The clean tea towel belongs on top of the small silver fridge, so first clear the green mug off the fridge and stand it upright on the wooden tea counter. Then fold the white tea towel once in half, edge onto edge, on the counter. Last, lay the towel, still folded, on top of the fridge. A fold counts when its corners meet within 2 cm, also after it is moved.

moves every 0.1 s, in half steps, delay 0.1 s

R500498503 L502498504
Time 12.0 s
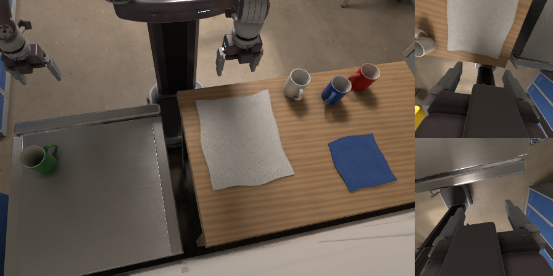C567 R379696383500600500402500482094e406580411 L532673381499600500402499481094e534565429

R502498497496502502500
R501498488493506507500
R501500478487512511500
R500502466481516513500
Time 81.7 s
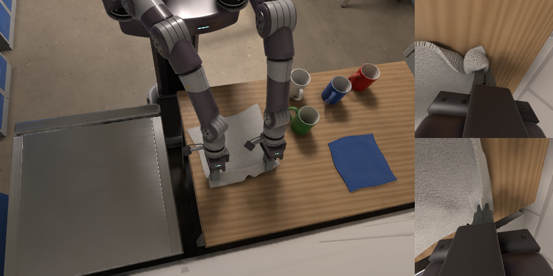C567 R522735312509590457517456412003e486643384 L569738323508590457517456412006e553633393

R496502502 L499496502
R497490505 L500482503
R497472508 L501466506
R497450518502500501500 L499446512
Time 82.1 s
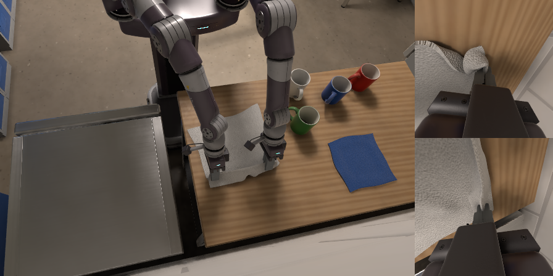C567 R522735312508590457517456412003e486642384 L569737323508590457518456412006e553632394

R496436529 L499430519501502498500
R493428541503502502500 L495422531503502500500
R490426552506502502500 L493420541504500501500
R489428561506500502500 L489422556507500500500
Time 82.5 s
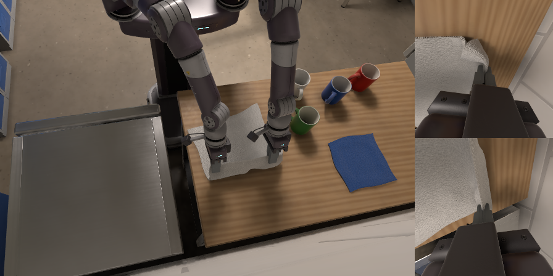C567 R521720319507591459517458411003e485624389 L568721328508590458517457411006e552615401

R487430567509500501500 L485422566509500501500
R485430570509500501500 L485424570509500501500
R483428572508500503500 L483424572509500501500
R483430572509502504500 L485426573509500501500
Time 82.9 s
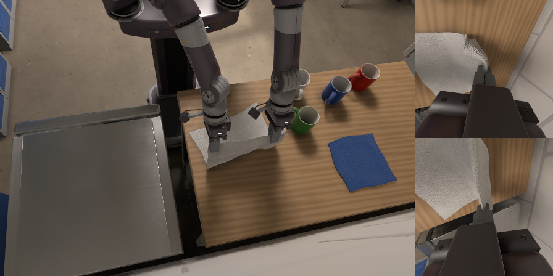C567 R519707331507592463517462409003e482611396 L566706340508592462517461409006e550602409

R483434572510502503500 L485426573509500501500
R485440573509500501500 L484430574509500501500
R484444574509500501500 L484436577510500503500
R483446576509502501500 L484440577510500503500
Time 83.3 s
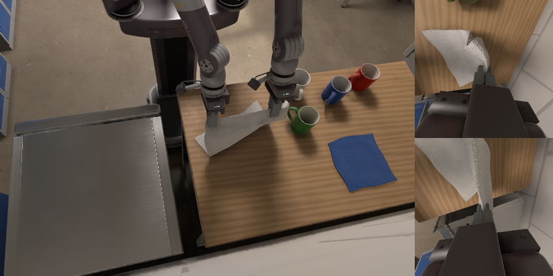C567 R516693347506594468518467407003e477596407 L563691356507594467517466407006e546588424

R483450576506502502500 L483444579510500503500
R483452576506502502500 L484446582510500500500
R483450576508500503500 L484446582510500500500
R483450576508500503500 L482446580510500503500
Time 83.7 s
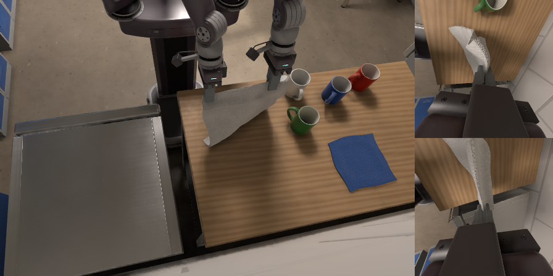C567 R513682363506596471516471406003e471586419 L560679373505596473517472405006e542579441

R483452576508500503500 L483448579510500503500
R483456572 L484450577510500503500
R484460564506498502500 L486454571510498503500
R488468548506498502500e481492520 L489464553509498501500e485486546
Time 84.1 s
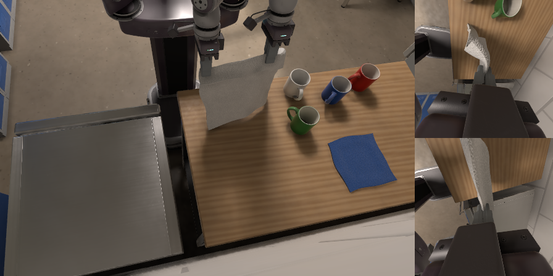C567 R510672379505597475517475405003e463579431 L557668389504598479518479404006e537575458

R492480531e486490517 L493476534e494492515
R494492515 L497488515e495498514
R497498505 Le498502506
hold
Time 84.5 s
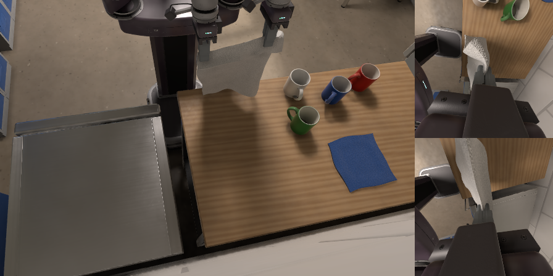C567 R509667386505597477518477404003e459577436 L555662398503598483518482403006e534573466

hold
hold
hold
hold
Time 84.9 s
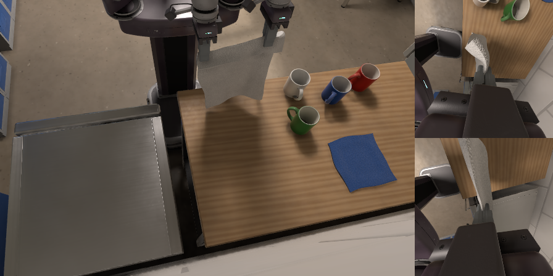C567 R509667386504597478518477404003e459577436 L555662398503598483518482403006e534573466

hold
hold
hold
hold
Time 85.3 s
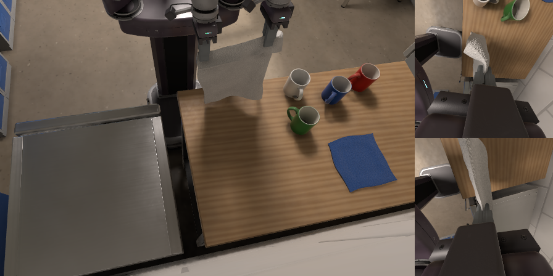C567 R509667386504597478518477404003e459577436 L555662398503598483518482403006e534573466

hold
hold
hold
hold
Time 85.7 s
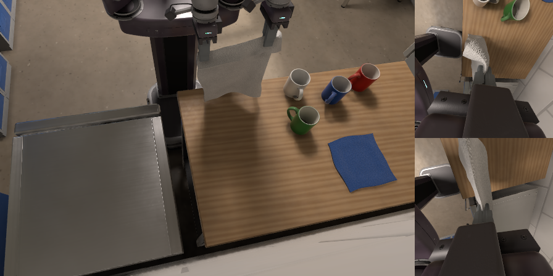C567 R509667386504597478518477404003e459577436 L555662398503598483518482403006e534573466

hold
hold
hold
hold
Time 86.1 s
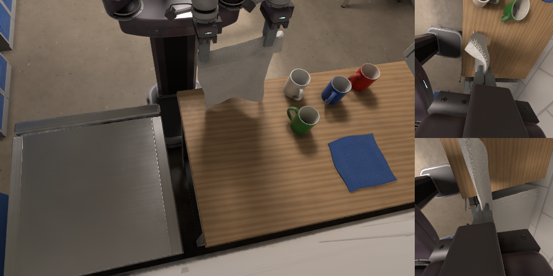C567 R509667386504597478518477404003e459577436 L555662398503598483518482403006e534573466

hold
hold
hold
hold
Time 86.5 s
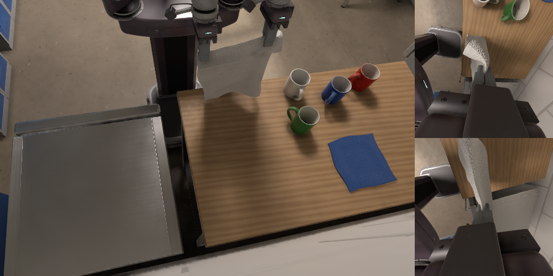C567 R509667386504597478518477404003e459577436 L555662398503598483518482403006e534573466

hold
hold
hold
hold
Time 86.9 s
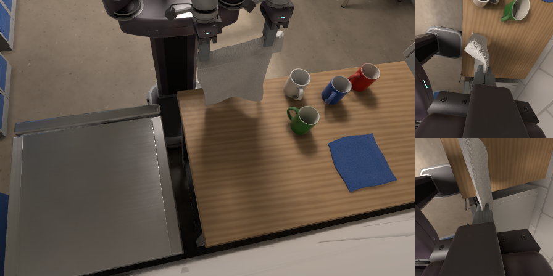C567 R509667386504597478518477404003e459577436 L555662398503598483518482403006e534573466

hold
hold
hold
hold
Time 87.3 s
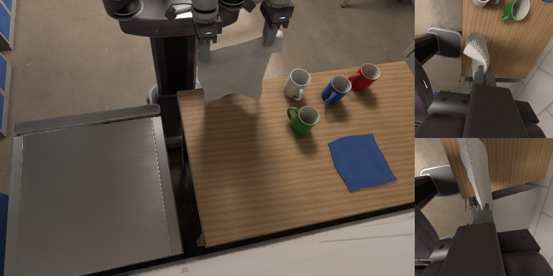C567 R509667386504597478518477404003e459577436 L555662398503598483518482403006e534573466

hold
hold
hold
hold
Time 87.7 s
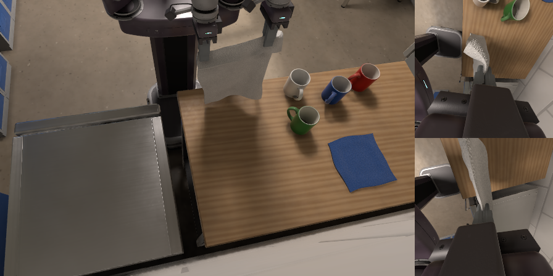C567 R509667386504597478518477404003e459577436 L555662398503598483518482403006e534573466

hold
hold
hold
hold
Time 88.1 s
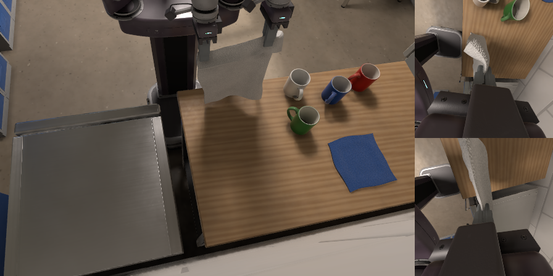C567 R509667386504597478518477404003e459577436 L555662398503598483518482403006e534573466

hold
hold
hold
hold
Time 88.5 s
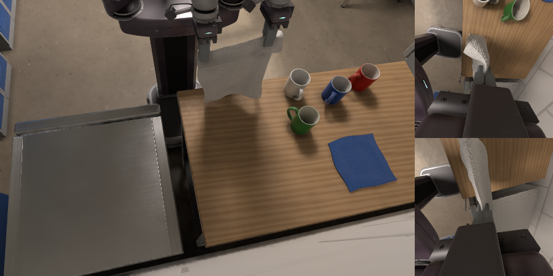C567 R509667386504597478518477404003e459577436 L555662398503598483518482403006e534573466

hold
hold
hold
hold
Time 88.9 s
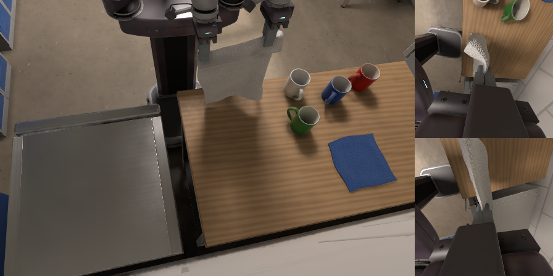C567 R509667386504597478518477404003e459577436 L555662398503598483518482403006e534573466

hold
hold
hold
hold
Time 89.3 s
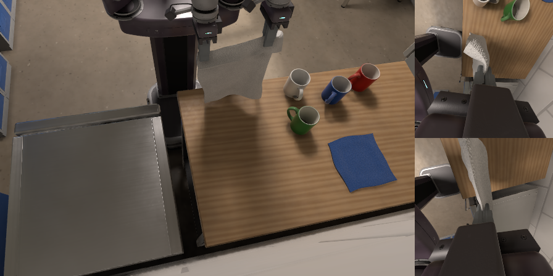C567 R509667386504597478518477404003e459577436 L555662398503598483518482403006e534573466

hold
R498488503497500500500 L501498498
R497474508494500501500 L504498498
R499462512490500500500 L505496496
R501456513488500499500 L503496495
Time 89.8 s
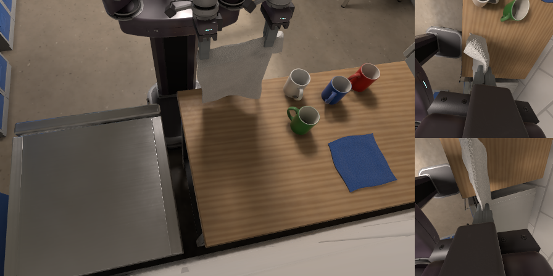C567 R509664387504597476518475405003e457576437 L556662397503598483519482403006e535573466

R499462512491500499500 L501498496502500501500
R499474509494500498500 L501498496
R498486503
hold
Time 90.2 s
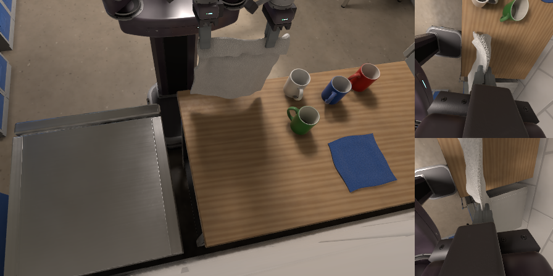C567 R509657389505595469518468407003e453575442 L556662396503599483519483403006e535573464

R500498500 L499500502
hold
hold
hold
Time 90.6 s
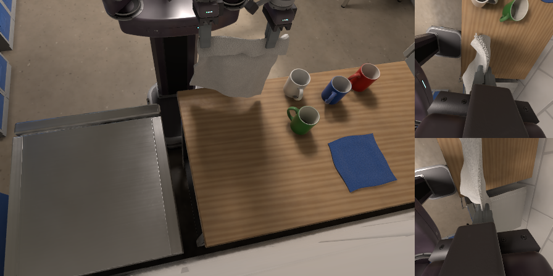C567 R509656389505595469518468407003e452575442 L556662396503599483519483403006e535573464

hold
hold
hold
hold
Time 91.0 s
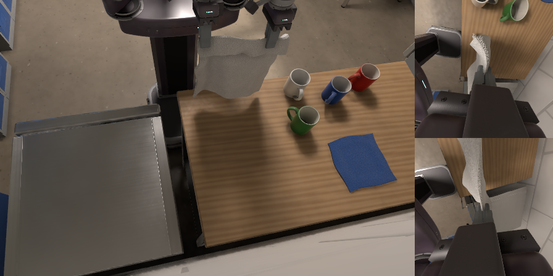C567 R509656389505595469518468407003e452575442 L556662396503599483519483403006e535573464

hold
hold
hold
hold
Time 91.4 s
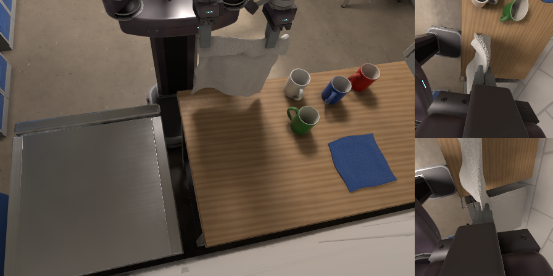C567 R509656389505595469518468407003e452575442 L556662396503599483519483403006e535573464

hold
hold
hold
hold
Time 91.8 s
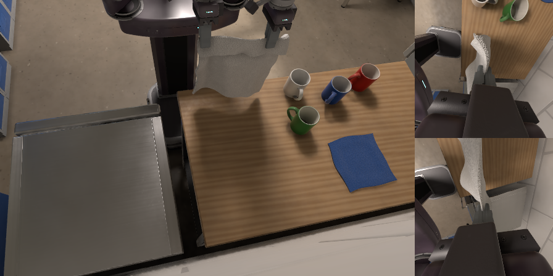C567 R509656389505595469518468407003e452575442 L556662396503599483519483403006e535573464

hold
hold
R497514500503500500500 L500512497498500499500
R498532499504500501500 L499528492497500498500
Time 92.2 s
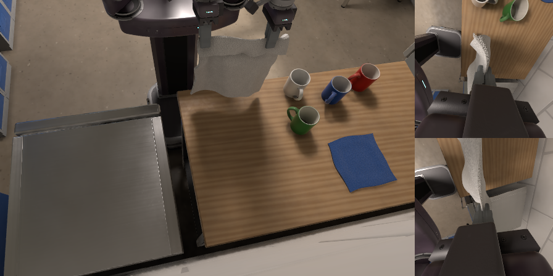C567 R509656389505595469518468407003e452575442 L556662396503599483519483403006e535573464

R499546494507500500500 L501538481495500497500
R501550488507500500500 L504542473494500498500
R501550481 L506546465493500500500
R504550473 L506546460493500500500
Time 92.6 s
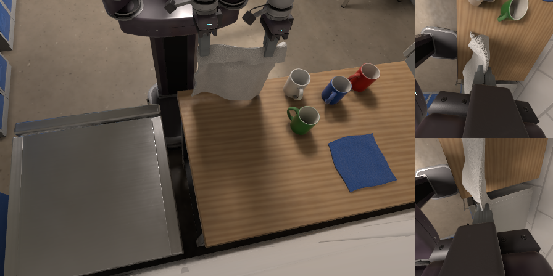C567 R509667387505596474518473405003e459577437 L557671391504598480519480404006e538574455

R506550465498500499500 L508548454492500497500
R507552459497500498500 L509552450492500497500
R506554453494502498500 L510552448491502499500
R509556450492502497500 L510552448491502499500
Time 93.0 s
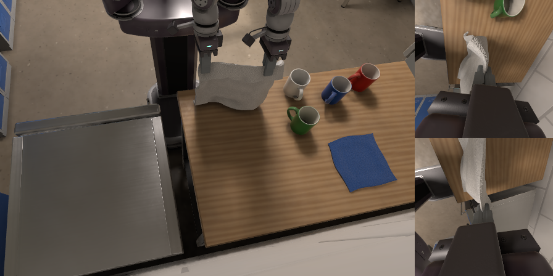C567 R510677380505596473518472406003e464580431 L559681382505597476518476405006e541577445

R509556450492500497500 L510554448491500499500
R507554449494500498500 L510554448490500497500e518532434
R507554449494500498500 L509552450490500497500e518536437
R508556447492500497500 L508552447490500497500e516540440
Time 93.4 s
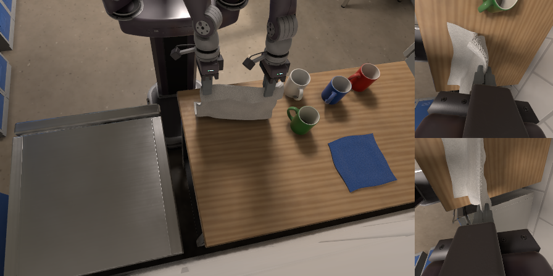C567 R513691367506595469517468407003e474590418 L562695370506595470517469406006e546586427

R509556450491500499500 L508552447491500499500e516544443
R509554450493500500500 L507552449491500499500
R508554447494500498500 L508550447488500499500
R508554447492498497500 L508548447488500499500
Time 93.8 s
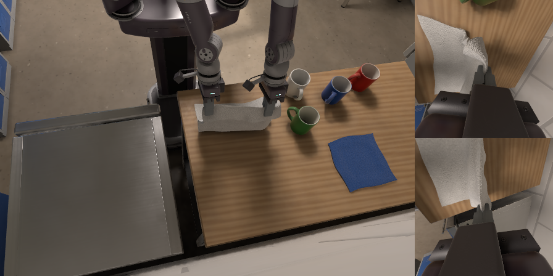C567 R515705355506593465517464408003e480601409 L564708358507593465517464408006e549597415

R508550447491498499500 L508542447490500497500
R509546445491500499500 L508538447490500497500
R511542444490500497500 L508536447491500499500
R511538444490500497500 L509534445491500499500
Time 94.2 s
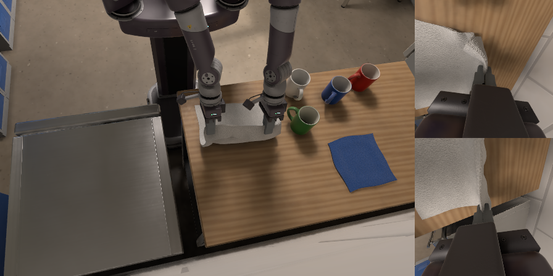C567 R517716343507591460517459410003e483613401 L566718347508591459517458411006e551610409

R511534444490500497500 L509532445490500497500
R509530443488500496500 L509530445490500497500
R509528443488500496500 L509530445490500497500
R511530444490498497500 L508530447490500497500
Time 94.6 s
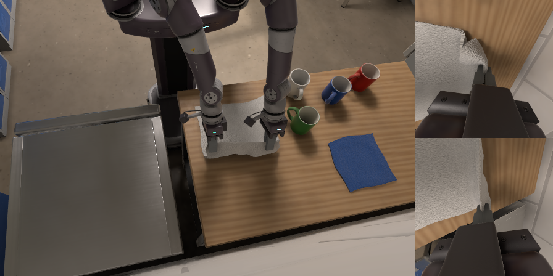C567 R519723332509589454516454413003e485622396 L568726336509589454516454413006e552619404

R509530450491500499500 L508530454490500497500
R507528459491500499500 L508528461491500499500
R504524473 L503522475
R501520488496500499500 L500518490
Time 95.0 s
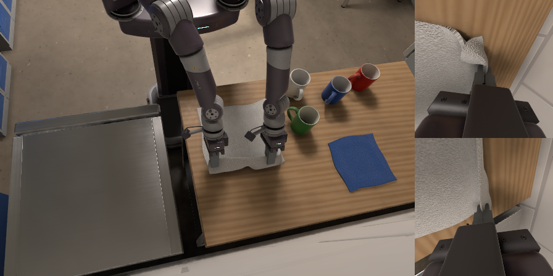C567 R522732321510586449516448416003e486635390 L570734326510585449516448416006e553632400

R500510497 L500508497
hold
hold
hold
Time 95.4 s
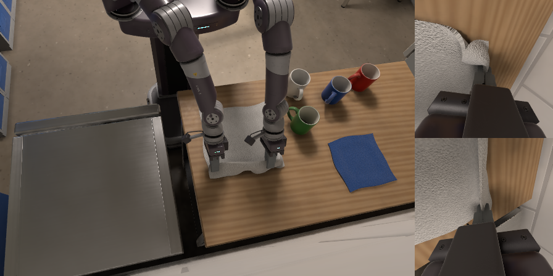C567 R522734320510585448516447417003e486637390 L570736325510585449516447416006e553634399

hold
hold
R498490503504500501500 L499490502504500501500
R498482503509500501500 L498482503508500503500
R496480502512500504500 L497480505510500503500
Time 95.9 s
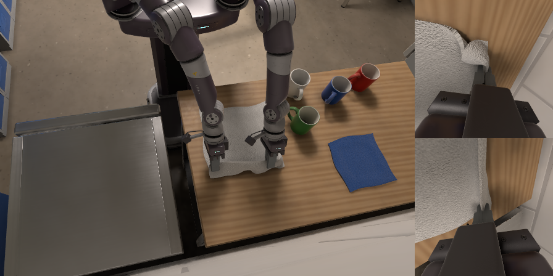C567 R522732320509587451516450415003e486635389 L570734325509587451516450415006e554630397

R497480505513500502500 L498480506513500502500
R498480506512500501500 L497480508512500504500
R498480503510500503514 L499480504509500501511
R498486499 L501484498506500499500
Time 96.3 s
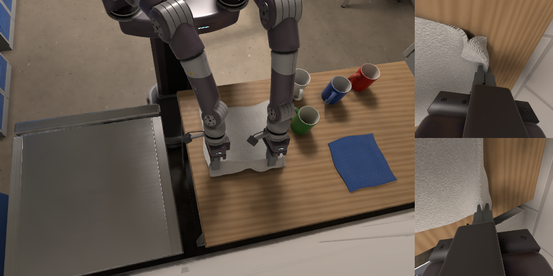C567 R522729320508590458517457411003e486632388 L570731325507590458517457411012e554626395

R500490493503500500526 L503488490503500500517
R502492487 L502490484
R503490485500500500517 L502490487500500500518
R501492488 L502490487
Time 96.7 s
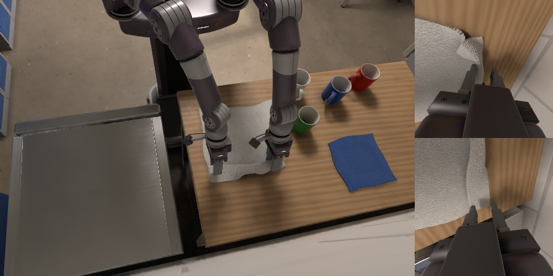C567 R523727318508592461517460410052e486633386 L571729322507591460517459410052e554626394

R501488488 L500488490
R497484498504500501500 L498480499504500501500
R497474505510502500500 L497470508509500501500
R496466512514504500500 L499464519514502500500
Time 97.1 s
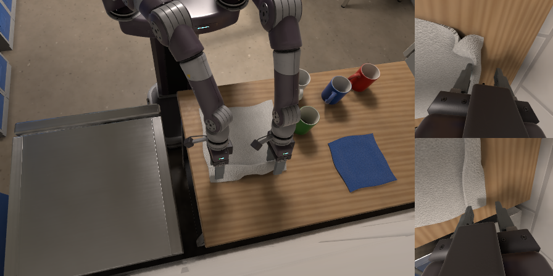C567 R523724316507593463517462409052e486633386 L571726321507592462517462409052e554626394

R496468519518502503505 L501466530519502501506
R500478532519500504500 L505482545520502502500
R500492544520500502511 L507498559522500503506
R503502554522500503500 L510508569524498505500
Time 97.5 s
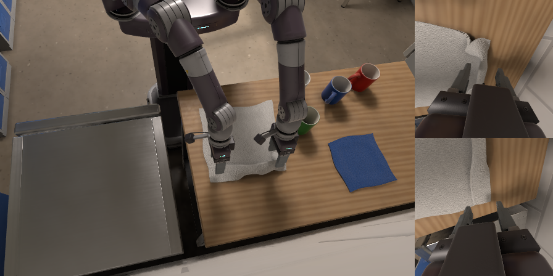C567 R523719323505597477517477404063e485629386 L572721330505597477516477404063e555621396

R504510560524498505505 L511510571524498505505
R504512560523498506500 L509512573524498505500
R503512558521498505500 L510510569521498505500
R501508547518498503500 L508508555517498504500
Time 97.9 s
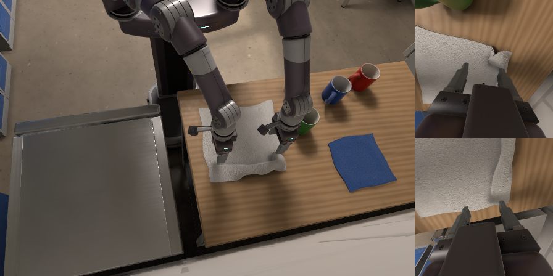C567 R524721334502600492518492402068e487630387 L574724344502600492518492402068e557619398

R498504533512498504500 L504506540512498504500
R497502518508500503500 L499502522509500501500
R498500506503500500503 L498498506503500500503
hold
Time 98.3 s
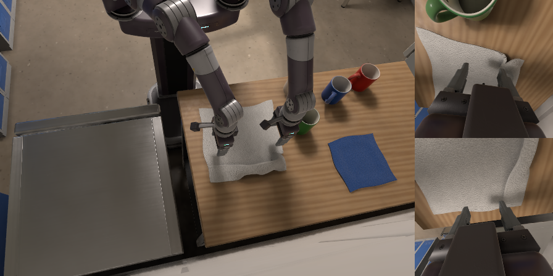C567 R525722339500600500519500402070e488631388 L575725350500600500519500402068e559619399

R499498502500500500500 L498498503500500500500
L498498503
hold
R496498502
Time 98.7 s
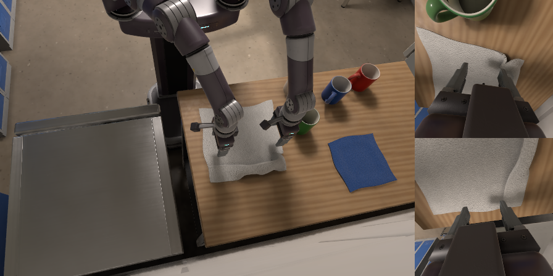C567 R525722339500600500519500402071e488631388 L576725350500600500519500402071e559619399

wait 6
R496498502
hold
hold
hold
R497498493494500498494 L500498493494500498494
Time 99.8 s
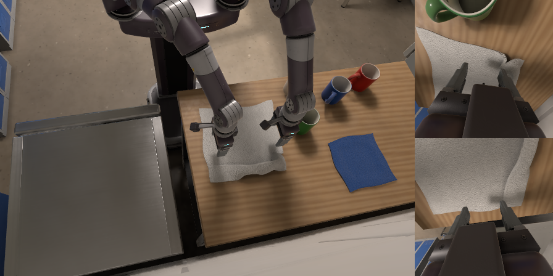C567 R525722339500600500519500402071e488631388 L575725350500600500519500402071e559619399

R497500483486500495484 L503500482488500496484
R495500472477500494500 L505500472481500496500
R496502465471502492490 L507500463475500494489
R496500460467502491500 L507500459472500495500
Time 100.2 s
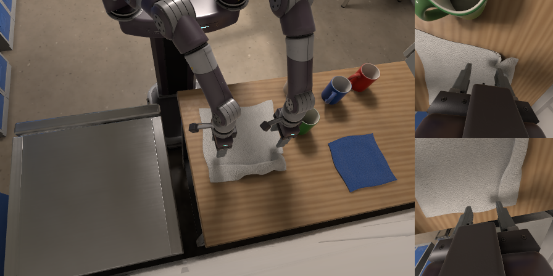C567 R524723335503600491519490402055e487629388 L576725346502600491519491402055e559619399

R495500459466500493490 L507498456470500494489
R495500459466500493500 L507498456470500494500
R495500459466500493490 L507498456469502495489
R497498459467500494500 L507498456469502495500
